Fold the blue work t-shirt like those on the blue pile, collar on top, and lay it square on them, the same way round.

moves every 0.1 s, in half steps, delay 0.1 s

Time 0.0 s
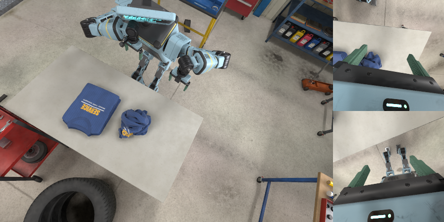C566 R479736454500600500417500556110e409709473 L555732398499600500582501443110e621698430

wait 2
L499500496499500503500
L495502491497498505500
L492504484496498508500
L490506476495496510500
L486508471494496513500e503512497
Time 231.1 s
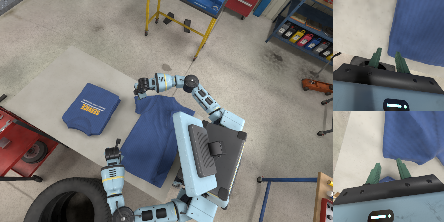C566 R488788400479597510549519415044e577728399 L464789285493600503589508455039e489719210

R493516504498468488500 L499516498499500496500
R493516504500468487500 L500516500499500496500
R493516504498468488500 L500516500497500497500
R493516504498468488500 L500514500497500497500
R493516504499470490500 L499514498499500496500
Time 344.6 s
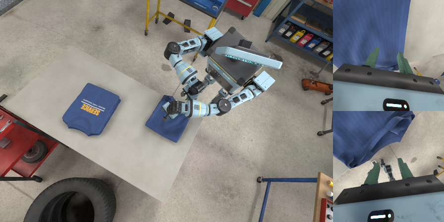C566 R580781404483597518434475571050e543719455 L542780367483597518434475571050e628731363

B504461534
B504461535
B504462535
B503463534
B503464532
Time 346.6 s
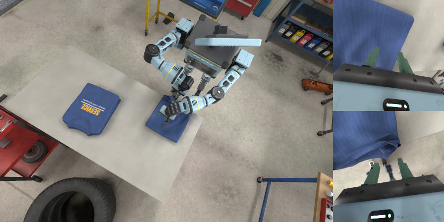C566 R560781407478597512415475547050e509719445 L537780361478597512415475547050e620731384

R489508499491534497500 L545510514491532497500
R489508499491534497500 L546510516491534497500
R491510499489532497500 L546508516491534497500
R489508497489534497500 L546506516490534495500
R489508497489534497500 L546508516488534496500
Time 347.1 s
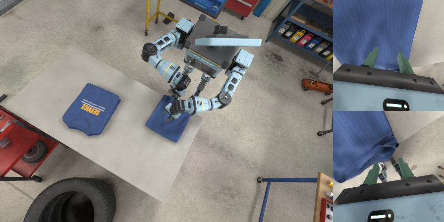C566 R558783407484598509431482571053e505721448 L548783364484598509431482571053e633732375

R489508497491534497500 L546508516489534497500
R489508499491534497500 L546508516491534497500
R489508497488534496500 L545506514491534497500
R489508497489532497500 L543508515490534495500
R489508497491532497503e488496515 L543508515490534495503
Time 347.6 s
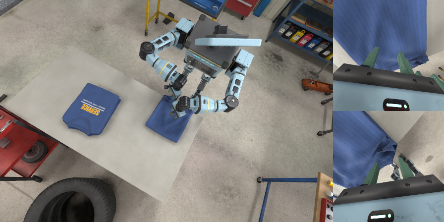C566 R555785406489599503457492590053e501723453 L560785368488599503457493590053e645731370

R489508497491534497500e488498515 L545508514491534497500
R489506497489534497504 L545508514491532497500
R489508499489534497500 L545508514490532495500
R489506497489534497500 L543506515490534495500
R489508497491534497500 L543508515491534497500
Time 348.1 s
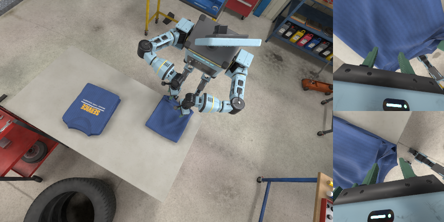C566 R552787406491600496487503599057e497723457 L572787372492600496487503599056e655731367

R489508497489532497500 L545508514489534497503
R489508497488532496500 L545508514491534497500
R487508498489534497503 L543508515490534495500
R487508498491534497500 L543508515490532495500
R489508497491534497500 L545506514489532497500
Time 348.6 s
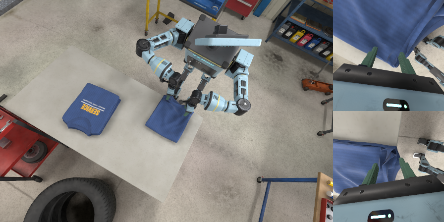C566 R548789405492599488522514597060e493726462 L585789376492599488522514597059e666730365

R488506496489534497500 L545508514489534497500
R489506497489530497500 L541508514491532497500e534490499
R491504499493518498500 L524504509495520497500
hold
hold
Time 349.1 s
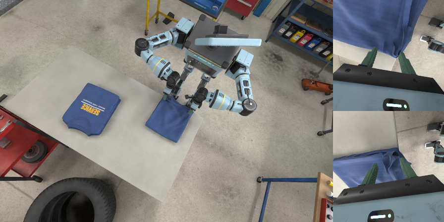C566 R546791404491598482545520587060e492728464 L595791380490598482545520587059e674729365

hold
L500500500
R501502502500500500514 L501502502500500500515
R503508501498500501500 L503510501498500501500
R503516503496500501523 L507516502496500501521
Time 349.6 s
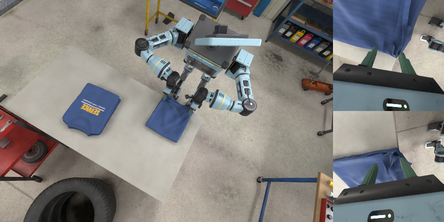C566 R546791404491598482544520587064e492728464 L595791379490598483545520587066e674729365

R505520503495500504500 L507520502494498502500
R506522504495500504513e501506497 L507522502494500502513
R506522504494500502500e503506497 L506522504494500502500
R503522503494500502500 L505522503495500504500
R503524503494500502500 L505526503495500504500
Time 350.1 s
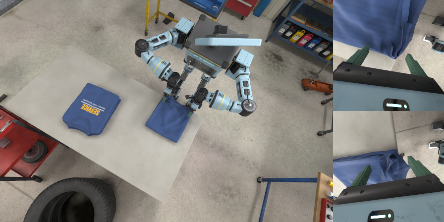C566 R547796405489597478544525586100e492730464 L596796380489597478544525586100e675731365

R503528501495500504500 L504528501494500502500
R501530502 L503530501
R501528502496500501494 L501528502496500501494
R501518504492500503500 L501520504492500503500
R503508508489500506494 L503508508489500506494
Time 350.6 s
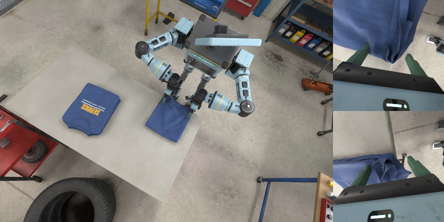C566 R547803406487596474544529585094e492734463 L597803380487596474544529585094e675736365

R503504509487500506500 L505504509489500506500
R504504507487500506494 L505504509489500506494
R504502507489500506500 L503504508487500506500
R504502507489500506494 L503504508487500506493
R503502508487500506500 L505502509487500504500
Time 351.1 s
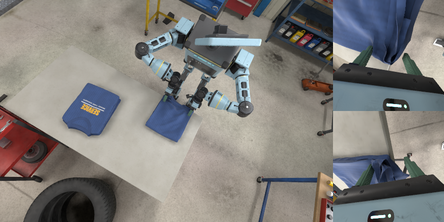C566 R548805408481591463541541581076e492737464 L598805383481591463541541581076e675739365

R505502509487500506493e504502494 L505500509489500504493
R505500509489500506500 L505500509489500506500e494502500
R504500507489500506493 L505502509487500506493
R503500508487500506500 L504502507487500506500
R503500508487500506500 L504502507489500506500
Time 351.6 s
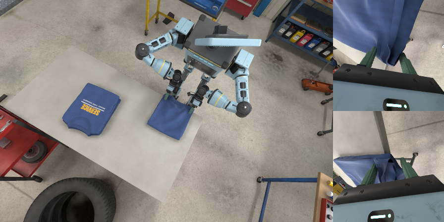C566 R549805410477586454539551577062e493738463 L599805385476586454539552576062e673740365

R504504505 L502504506
R501506502 L501506502498500501500
R500508500 L500508500
R500508500 L500508500
hold
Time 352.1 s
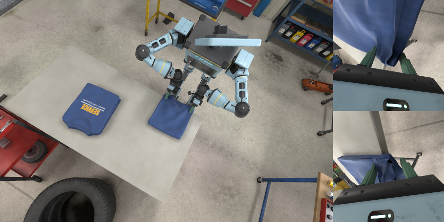C566 R550806411475583450537556574062e493740463 L600806386474582450537557573062e672742365

hold
hold
hold
R501504504500500500508 L501508504502500499508
R502508506500500500511 L502510506502500499512
R501508502502500499500 L501508502501500497500
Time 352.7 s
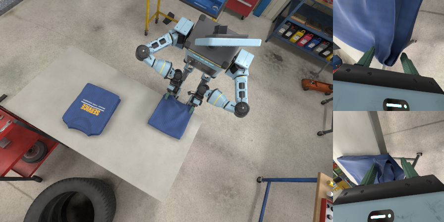C566 R550807412474582449537557573073e493741463 L600807386474582450537557574074e672743365

R499504498504500499500 L499506496503500497504
R499502496506500498500 L498506494506500498500
R498502494506500498505 L497504492506500498505
R498504494505500496500 L497504492507500496500
R496502495505500496500 L497504491505500496504
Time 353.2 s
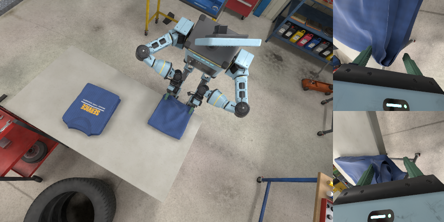C566 R550807411475584452538554575078e493741463 L599808385475584452538554575084e673743365

R497502497 L497504491506500498500
R496502495506500498505 L496504493506500498504
R496504495506500498500 L496504493505500496500
R496502495506502498500 L496504493505500496505
R499502496505500496500 L497504492506500498500
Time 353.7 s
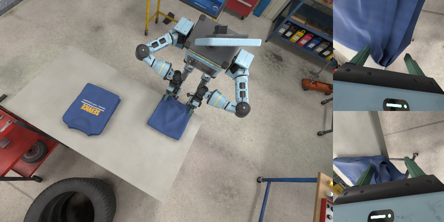C566 R549807410477586455539550577083e493740463 L599808384477586455539551577097e673742365

R499502496505500496500 L497504492506500498500
L498504494
R497504499502500499503
hold
hold
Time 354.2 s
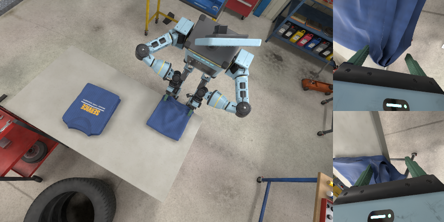C566 R549807410478588457540548578086e493739463 L598808383477587457540549578097e673741365

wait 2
R499490498 L501492497504500499497
R499478498502500499497 L499478498
R499470498 L499470498502500499497
R500472500500500500495 L500470500500500500487
R501480502 L501480504e497482499
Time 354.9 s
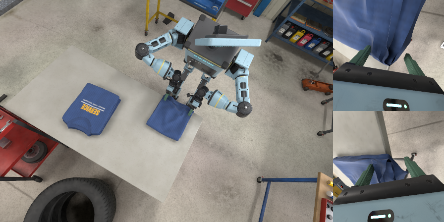C566 R549804409478588458540548578083e492737464 L598804383478588458540548578092e674739365

R501492504500500500494 L503490508499500498489
R501496502 L503494509
R503498501 L504496507500500500500
R503506503 L504504505
R503516501 L503512501
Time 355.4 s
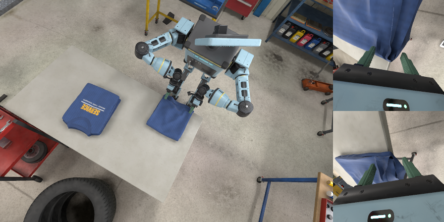C566 R549801410478588457540548578072e492736464 L599801384478588457540548578070e674737365

R500520500e503504497 L500518500
R500520500 L500520500
R500518500 L500520500
R501518502500500500493 L500518500500500500493
R497510499 L499508498
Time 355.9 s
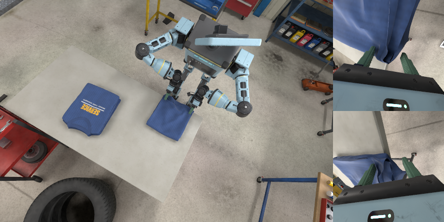C566 R550805410478588457540548578073e493737463 L599805384478588457540548578070e674739365

R497502497502500499493 L499502496502500499494
R496500495 L499502496
R496502495504500499494 L498502494504500499494
R496500495 L498500494
R496500495504500499493 L498502494503500497494
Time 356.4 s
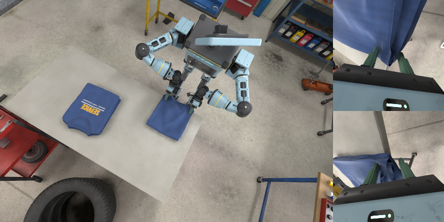C566 R549805409478588457540548578053e493737463 L599805384478588458540548578052e674739365

R496500493 L497500492
R496500495502500499493 L498502494501500497494
R496500495502500499500 L498502494502500499500
R496502495 L499502496
L499502496
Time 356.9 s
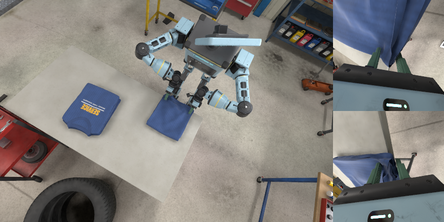C566 R548804408479588458540547579040e492737463 L598804382478588458540547579041e674738365

hold
hold
hold
R502498506498500501517 L504500505498500501517
R506494511494500502535 L506496511494500502535
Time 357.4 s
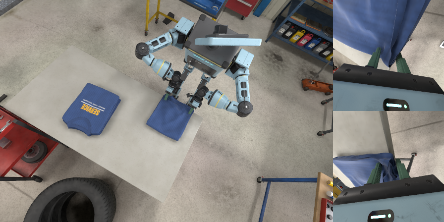C566 R548804407479588458540547579041e492737463 L598804382478588458540547579041e674738365

R507492515493500504500 L507494515492500503500
R506492513493502504523 L506494513493500504528
R504500505493500504500 L502500506493500504500
R499506496493500504511 L499506496492500503512
R495510491494500502500 L495508491494500502500
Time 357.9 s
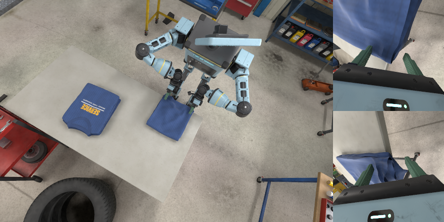C566 R549803410476585453538553575092e493737463 L599803385475585453538553575092e673739365

R494510489494500502511 L496508489494500502510
R494510489495500504500 L497510491494500502500
R494508489495500504500 L495510491494500502500
R492504488 L493506485
R490502484 L492502482
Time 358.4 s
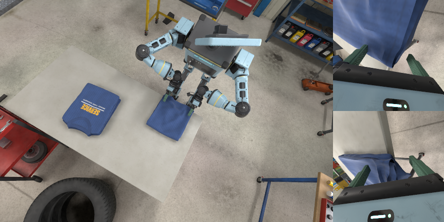C566 R548806407473582449537558573108e493740463 L598806382474582449537558573108e673741365

R491502480 L489500480
R489502480 L489502480
R490502482 L490502482e499492498
R490502482e499492498 L492500482e499490498
R494500489 L494500489
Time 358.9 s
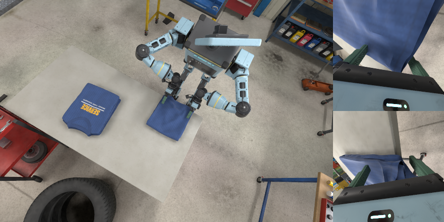C566 R545806402473582449537558573108e493739463 L595806377474582448537558572108e673740365

R499500496
L500500500
hold
R500500500500500500496 L500500500500500500496
R500498500 L500498500499500503500
R503496503500500500496 L501494502495500504497
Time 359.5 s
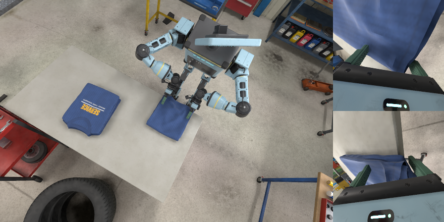C566 R545806401473582449537558573104e493738463 L594806376474582448537558572104e673740365

R504494505 L504492505492500503500
R502494506500500500497 L502492506492500503496
R501492504 L502492506
R501492504500500500495 L503492508498500501495
R502492506 L505492509
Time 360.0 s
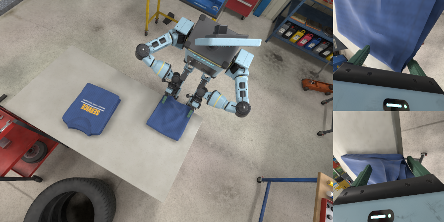C566 R545804402474581448537558573092e493738463 L595804377471578444536562569092e672740365

R502492506500500500492 L506492511500500500492
R504492505 L505492509
R504492507500500500491 L505492509500500500492
R505492509 L506492511
R504492507 L506492513
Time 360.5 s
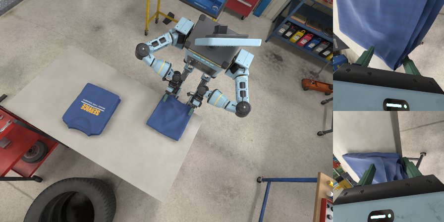C566 R546802404474581448537558573075e493737463 L597802380471578444536563569076e672739365

R502494506
L501498504
hold
hold
R500500500500500500497 L500500500500500500497
R503494501 L500494500504500499500
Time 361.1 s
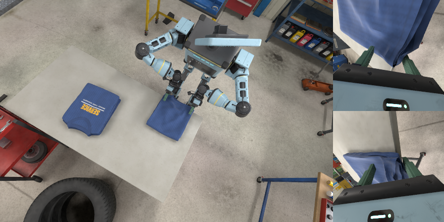C566 R547801405474581448537558573075e493736463 L597801381471578444536563569076e672739365

R504488505502500499500 L499488498508500497497
R504484507503500497500 L499486498509500495500
R502484506503500497494 L500486500511500494496
R501484502504500499500 L498484501509500497500
R500484500506500498496 L499484498508500497497
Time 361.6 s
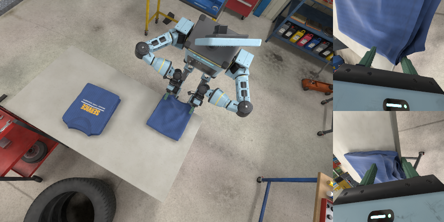C566 R547798406475583450538556574066e492735464 L597798381474582449538557573066e673736365

R502484499506500498500 L499486498506500498500
R500486500505500496497 L497486499506500498496
R499496496505500496500 L497494499505500496500
R496506495506500498497 L498504494503500497497
R496510495506500498500 L498512494504500499500
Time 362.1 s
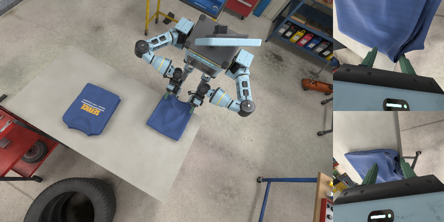C566 R547795406477586454539552576059e492732464 L597795381476586454539552576059e674734365

R496510495504500499497e503496497 L498512494504500499497
R496510493504500499500 L496510495504500499500
R498510494503500497495 L496510495504500499495
R499510496505500496500 L498510494506500498500
R498508494505500496496 L498508494505500496496
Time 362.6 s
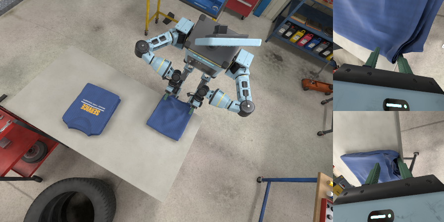C566 R546798404478588457540548578048e492732464 L596798379478588457540548578048e675735365

R498508494506500498500 L499508496505500496500
R499508496506500498500 L497508497506500498500e497492499
Le500494500
L499500498502500499500
hold
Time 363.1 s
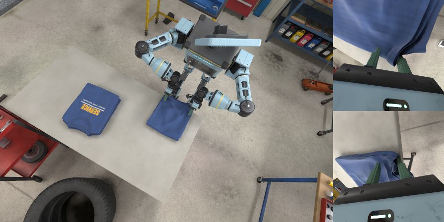C566 R546799403480590462541543580044e492733463 L596800378480590461541544580044e674734365

hold
hold
R501500502500500500494 L501500504500500500494
R501500504500500500487 L502498506500500500487
R502502506 L502498506
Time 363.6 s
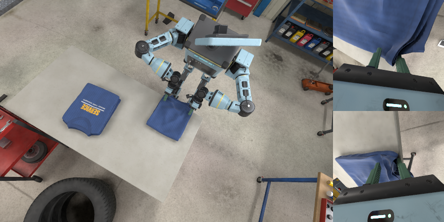C566 R546799404480590461541543580031e492732463 L596799379480590462541543580031e675734365

R502502506500500500494 L502498506500500500493
R502500506 L504500507
R502500506500500500493 L504500507500500500494
R502500506502500499500 L504500505
R501502504504500499494 L501500504502500499494
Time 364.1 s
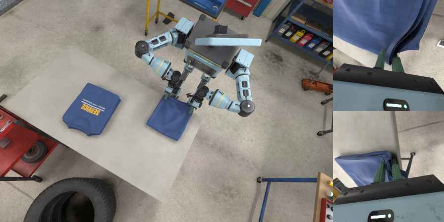C566 R547800405480590461541543580018e492733464 L597799380480590462541543580018e675734365

R501500502 L501500504503500497500
R503500503502500499496 L501500504503500497496
R503500503503500497500 L501500504504500499500
R501502504 L503500503
R501502504504500499500 L504500505504500499500
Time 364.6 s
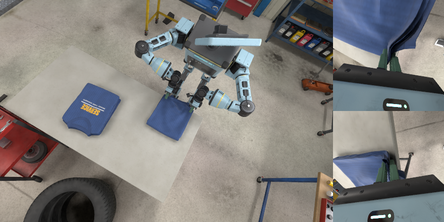C566 R547800406482591464542540581009e492733464 L597799381481591464542540581008e675734365

R501502504504500499500
L501500502
R501502502
hold
hold
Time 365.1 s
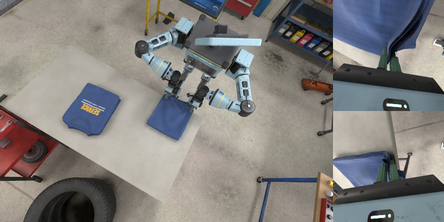C566 R548800407482592465542539582009e492733464 L598799382482592465542539582008e675734365

hold
R499484496504500499500 L499484496503500497500
R496466493508500497500 L497468492507500496500
R495456491509500495500 L494458489509500497500
R495458491509500495500 L494460489509500497500
R494458489507500496500 L494460489509500497500
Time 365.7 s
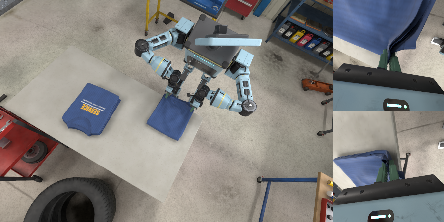C566 R547794406484594469543534584008e492729464 L597794380484594469543535583008e675731365

R495458491507500496500 L496460489507500496500
R492452488508500497500e502470499 L496452487507500496500
R490446484508500497500e504464499 L492444484508500497500e501464502
R492442484505500496500 L492442484506500498500
R492442484505500496500 L490440484506500498500
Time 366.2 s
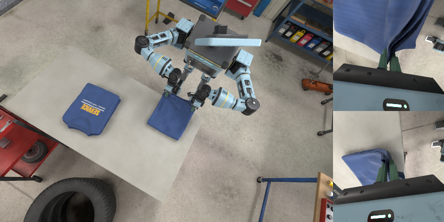C566 R545780402488596476544527586008e492720464 L595780376487596477544527586008e676722365

R490444484508500497500 L490444484505500496500
R490442482508500497500 L492442482505500496500
R492442484506500498500 L492442484506500498500
R493446485505500496500 L493446485506500498500
R495466491 L495466491
